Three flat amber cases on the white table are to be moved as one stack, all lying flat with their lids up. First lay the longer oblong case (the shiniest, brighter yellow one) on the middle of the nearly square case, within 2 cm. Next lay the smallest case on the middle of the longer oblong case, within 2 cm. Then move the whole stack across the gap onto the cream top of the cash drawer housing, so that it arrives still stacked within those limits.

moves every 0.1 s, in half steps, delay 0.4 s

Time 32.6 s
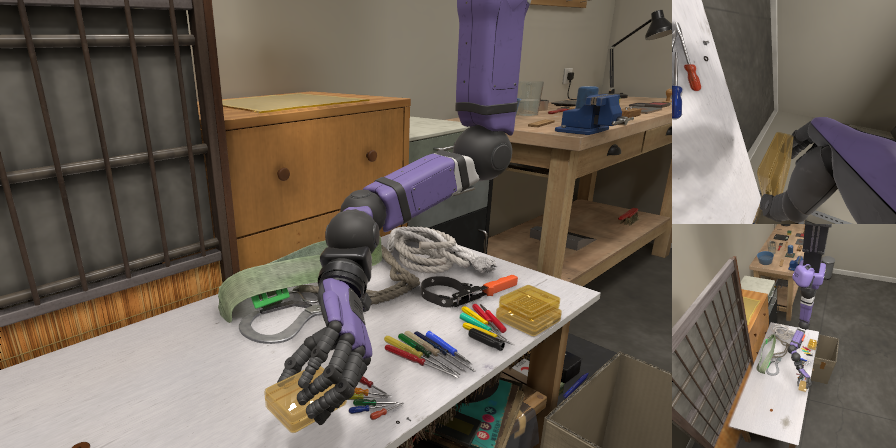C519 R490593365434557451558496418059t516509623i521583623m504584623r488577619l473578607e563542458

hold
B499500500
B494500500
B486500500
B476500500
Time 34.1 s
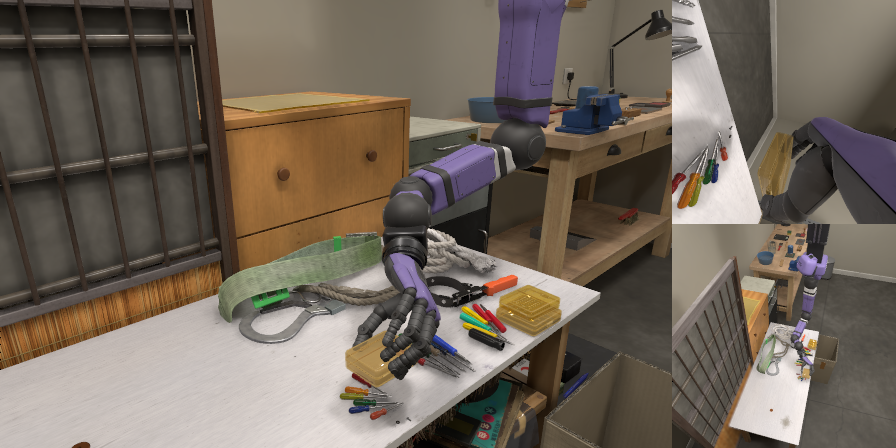C519 R516592385436557449559496420059t515509623i521583623m504584623r488577619l473578607e585542477

B425500499
B427500500
B429500500
B433500500
B438501499
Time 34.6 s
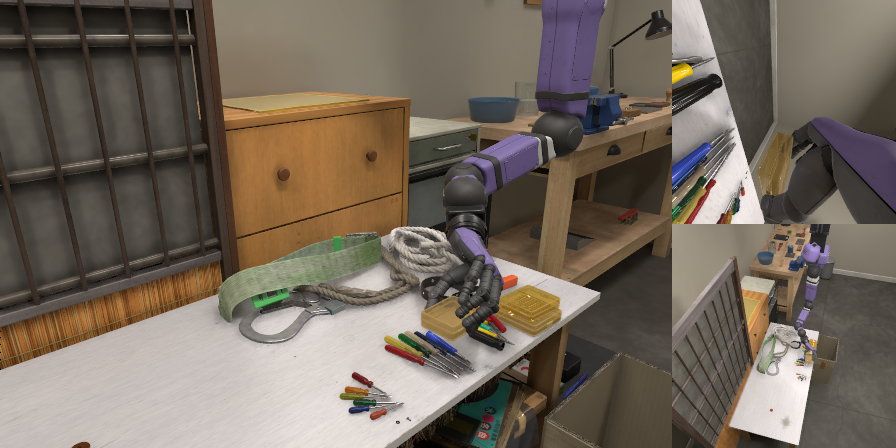C519 R545592409435557450559496419059t515509623i521583623m504584623r488577619l473578607e614542500

B444501500
B451500500
B459499500
B467500499
B476501499
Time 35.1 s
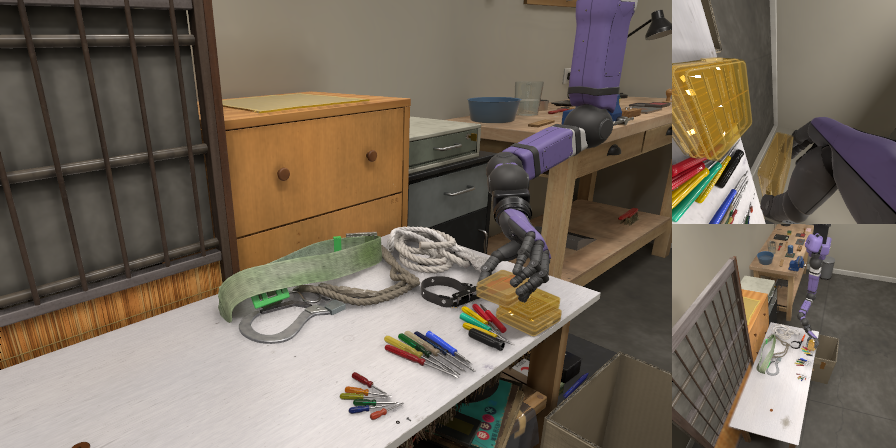C519 R571592431435557450559496419059t515509623i521583623m504584623r488577619l473578607e641542523

B485500500
hold
hold
hold
hold
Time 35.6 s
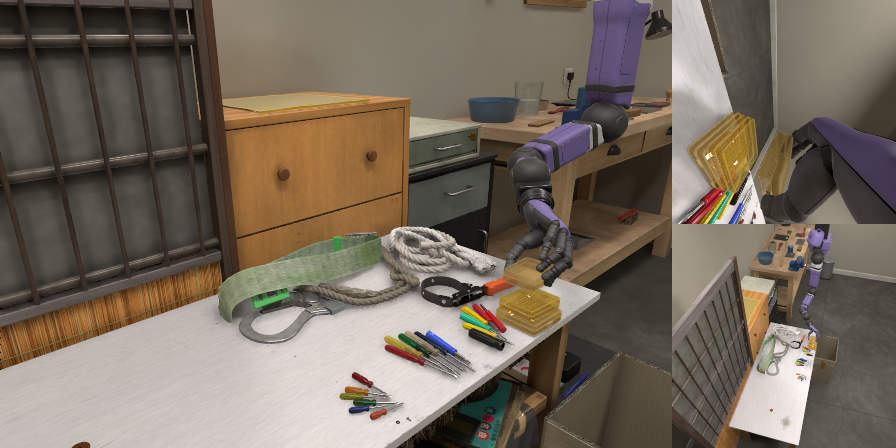C519 R585592442435557450559496419059t515509623i521583623m504584623r488577619l473578607e657542535

hold
hold
R506512499
R512526499500502500500
R514538499
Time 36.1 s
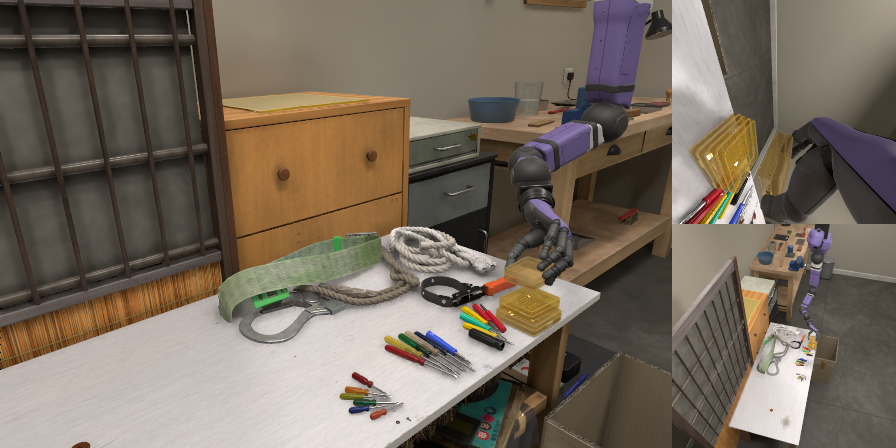C519 R585592443435557450559496419059t515509623i521583623m504584623r488577619l473578607e657542536

R510540500500502500500
R502530500
R500520500
hold
hold
hold
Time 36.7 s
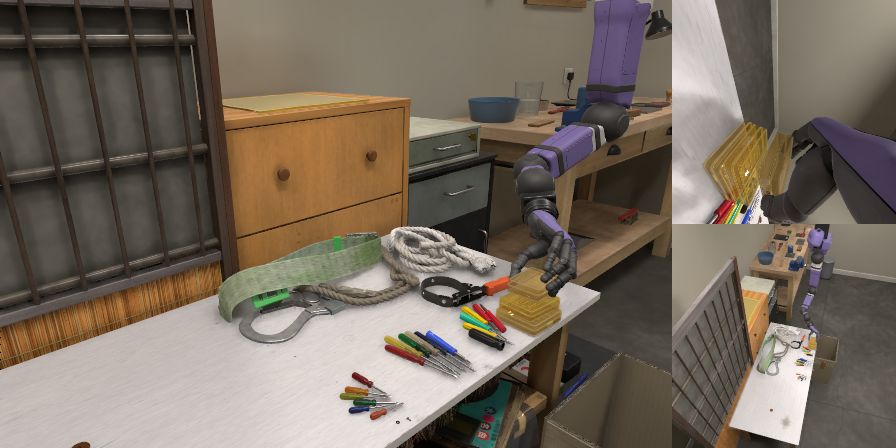C519 R587599442435557450558496419059t515509623i521583623m504584623r488577619l473578607e658542536

hold
R500502500
R500506500
R500506500
R500500500
hold
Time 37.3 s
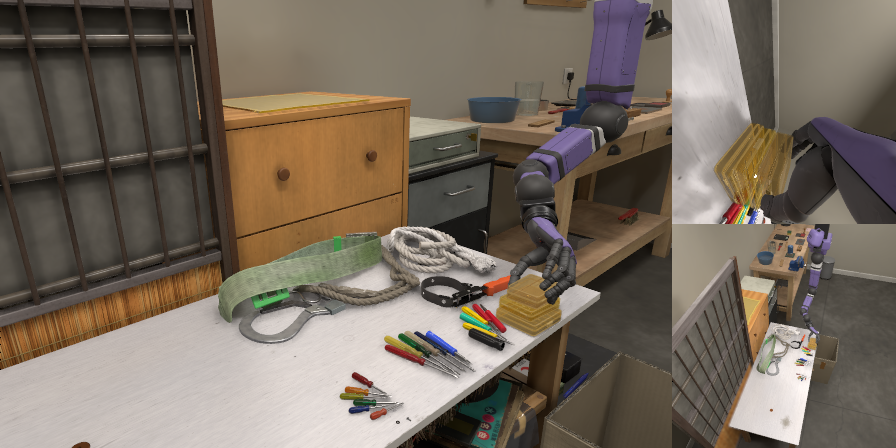C519 R587601442435557451558496419059t515509623i521583623m504584623r488577619l473578607e657542536

hold
Rt502517497
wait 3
Rt501508499i500495500m500496500
Rt500499500i500501500m500501500
Rt500498500i500502500m500502500r500502500l500502500
Rt500497500i500502500m500503500r500504500l500503499
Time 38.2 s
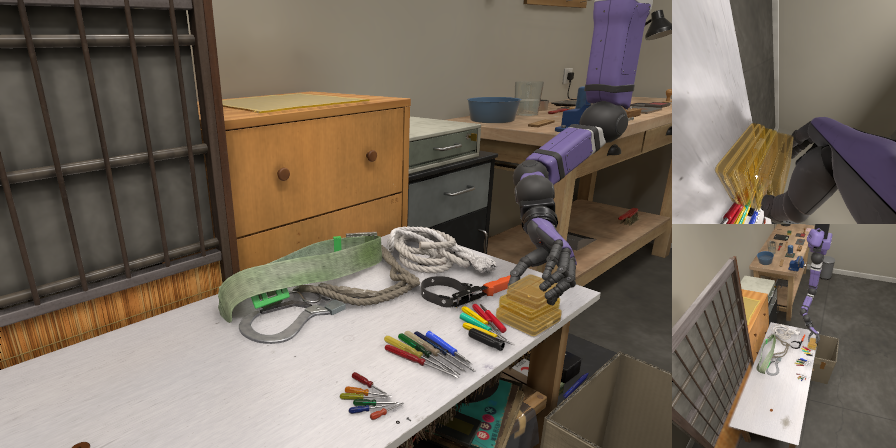C519 R587602442435557451558496419060t514509623i521584623m504585623r488577619l473578607e657542536

Rt500496500i500503500m500504500r500505500l500505499
Rt500492499i500508499m500508500r500514500l500509498
Rt501486499i500515497m500515500r500522500l499517494
Rt501486499i500515496m500516500r500522500l500515494
Rr500514500
Rl499507496
Rt500499500r500502500
Rl499503498
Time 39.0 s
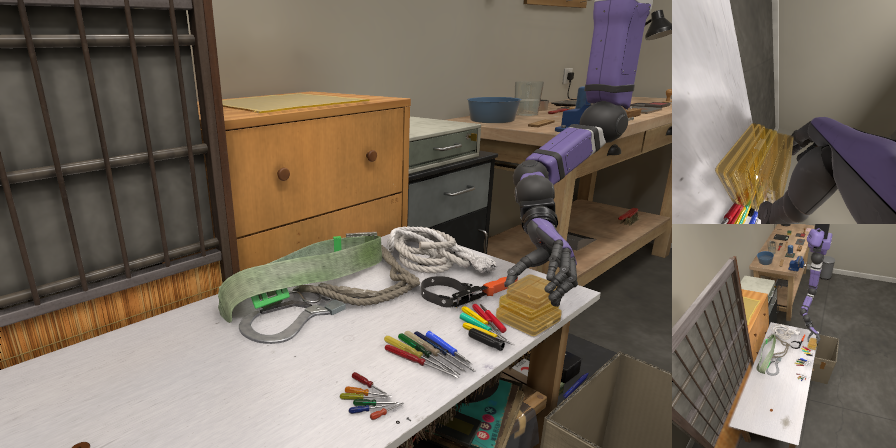C519 R587602442435557451558496419079t514499622i521593622m504594623r487590620l473588605e657542536

hold
hold
hold
hold
R500500498501500496500
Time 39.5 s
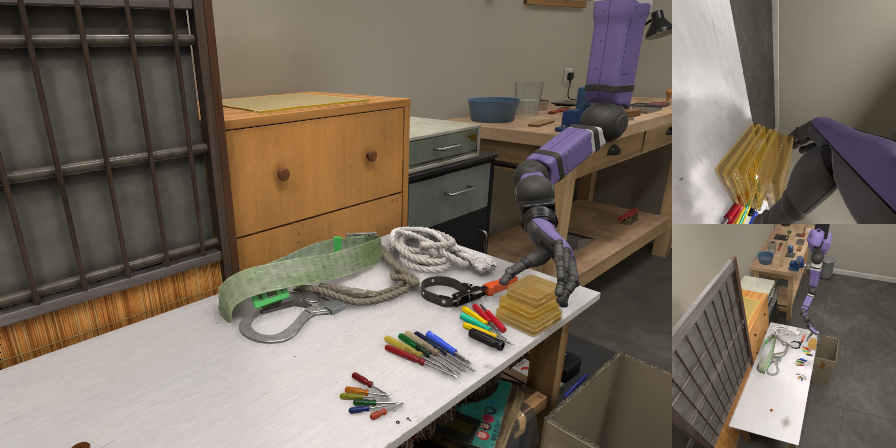C519 R587602442435557451558496419093t515490622i521603619m504605623r487605620l471601598e657542536

R500498498506500490500
R495496497514498482500
R495494497520496472500
R493494496526496465500
R490492494531496459500
R490494494534498456500
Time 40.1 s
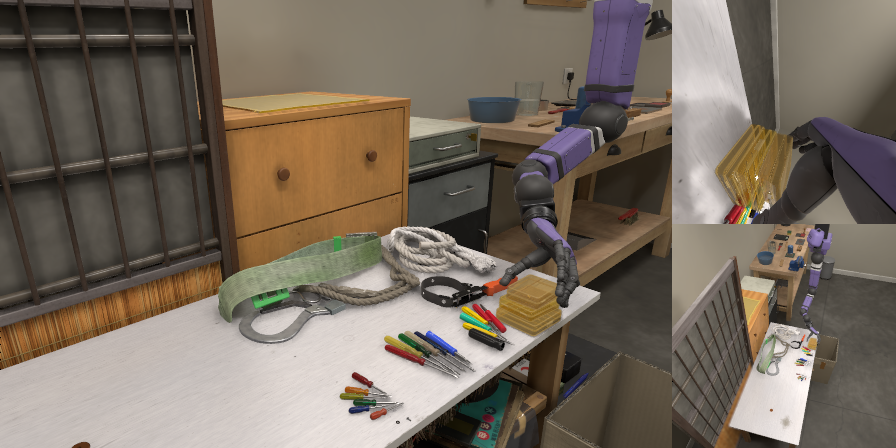C519 R587602442436560451558495419093t515490622i521603619m504605623r487605620l471601598e656542536

R488494495534498456500
R492496494533496459500
R492496494530496464500
R495496495522498472500
R498498499516500480500
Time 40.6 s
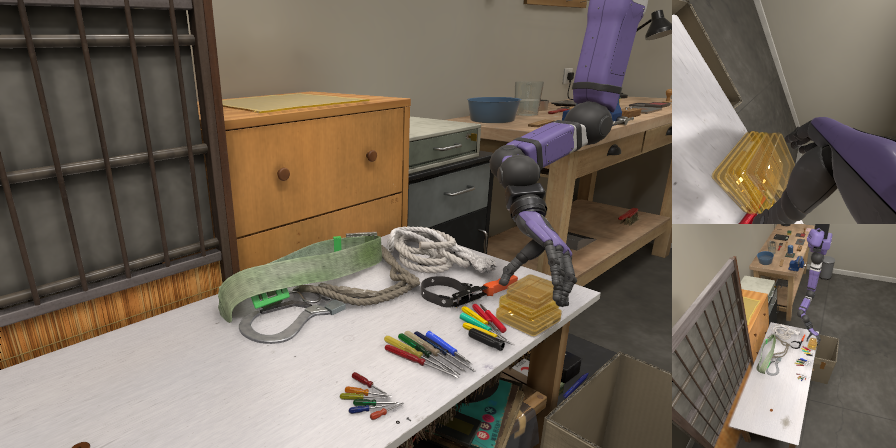C519 R586601442459585467559497419093t515490622i521604619m504605623r487605620l471601598e642541528

hold
R500498498503500495500
hold
hold
hold
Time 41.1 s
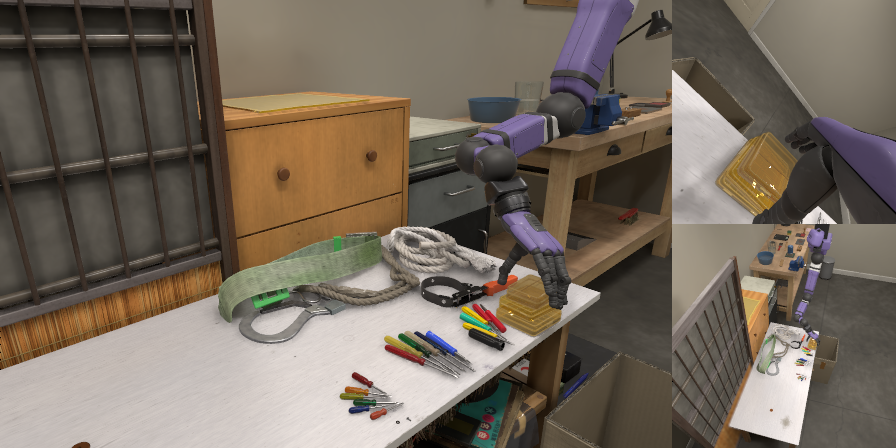C519 R586601442485598487560498420093t515490622i521604619m504605623r487605620l471601598e622534517

R500502500
R500506500503500497500
R500510500
R500512500505500495500
R502512501505500495500
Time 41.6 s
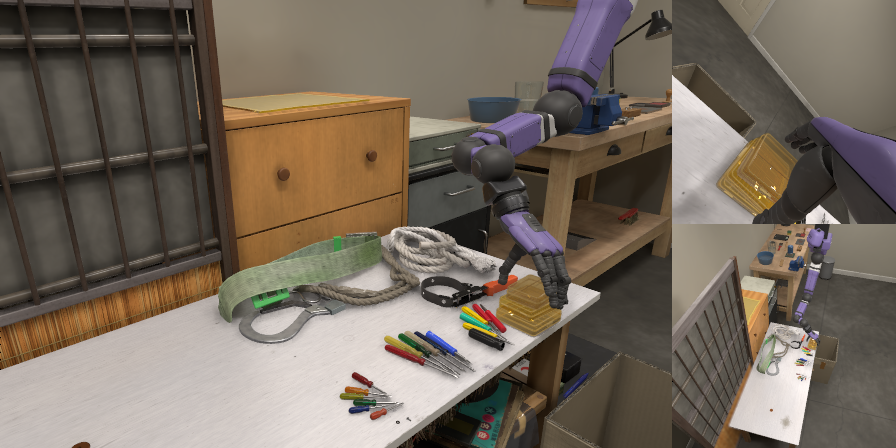C519 R586601441487598488560498420093t515490622i521604619m504605623r487605620l471601598e620533516

R502512501505498495500
R502512500505498495500
R502512501505500495500
R500510500503500495500
R500512502503500495500
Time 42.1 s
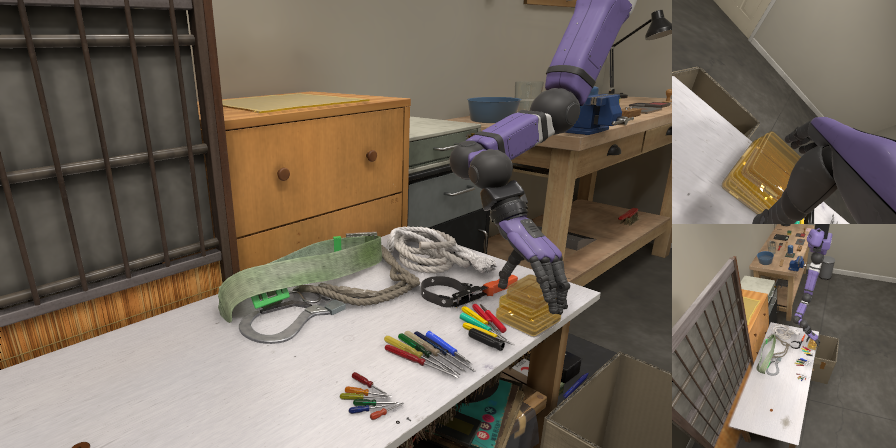C519 R586603442491599492560499420093t515490622i521604619m504605623r487605620l471601598e618532514

R500512500503500495500
R500512500505500495500
R502512500
R500512500503500497500
R502512501503500497500
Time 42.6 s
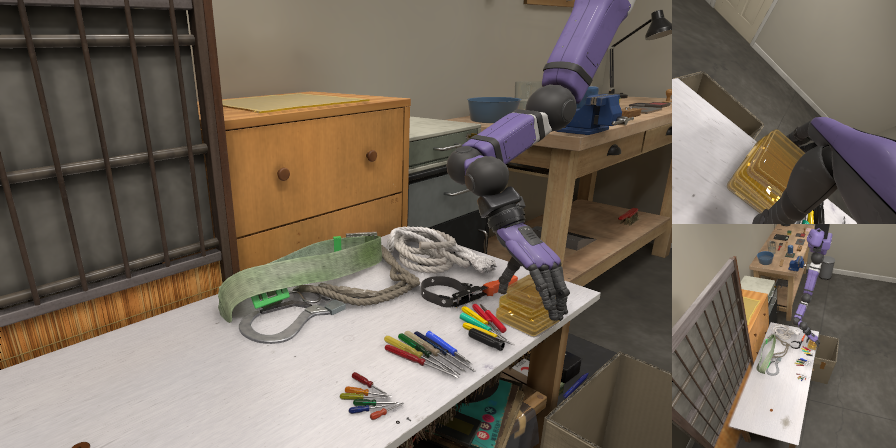C519 R586606442495600495560499420093t515490622i521604619m504605623r487605620l471601598e615530512

R500512500503500497500
R500512500503500497500
R500512500
R500508500501500498500
R500504500
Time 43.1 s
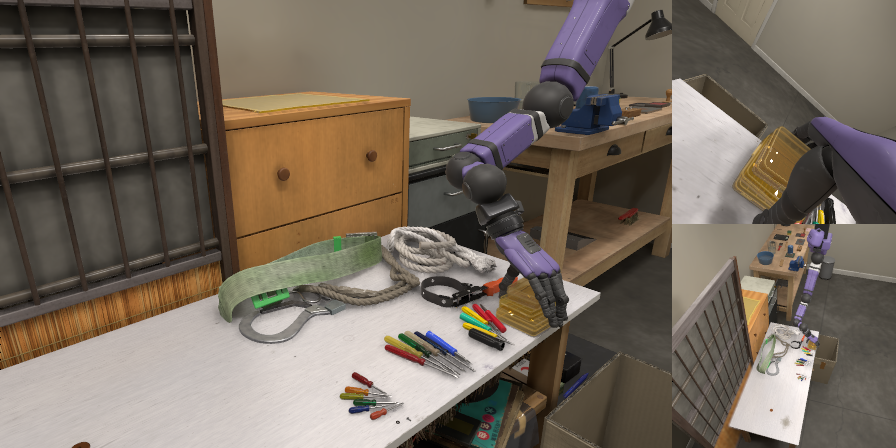C519 R587610442498600498560500420093t515490622i521604619m504605623r487605620l471601598e612528511

R500502500
hold
hold
Rt500504500i500497501m500496500r500497500l500498501
Rt500512500i500490503m500488500r500488500l501492504
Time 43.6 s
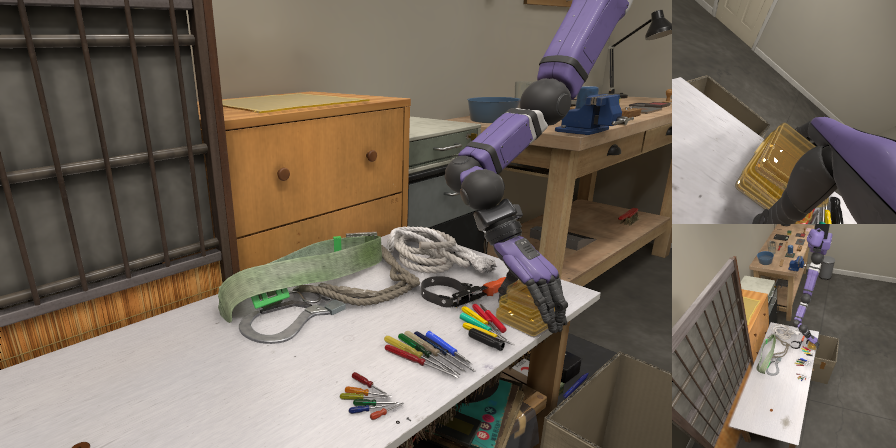C519 R587612442500600500560500420093t515490622i521604619m504605623r487605620l471601598e610527509

Ri500489503
Ri500494502m500495500r500493499l500497502
Rt500503501i500501500m500503500r500501499
Rt501511501i500498500m500501500l500501500
Rt501519501i500493501m500498500r500502500
Rt501517501
Rt501521498i499484503m500489500r500494500l500495502
